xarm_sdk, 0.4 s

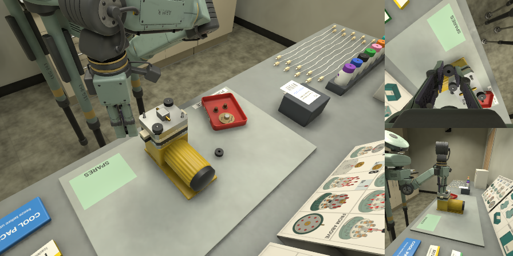R 564 -271 202, 0 -1 -100, -71 70 -1, 23. Base. Camera 879 -473 574, -38 56 -74, 81 58 2
arm.set_servo_cartesian([563.8, -271.4, 202.5, -179.5, -0.2, -134.5])
arm.set_gripper_position(166)
base.move(0.0, 0.0, 0.0)

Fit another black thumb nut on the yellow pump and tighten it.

arm.set_servo_cartesian([543.1, -202.4, 202.2, -180.3, -0.1, -113.0])
arm.set_gripper_position(99)
base.move(-0.1, 0.1, 0.0)
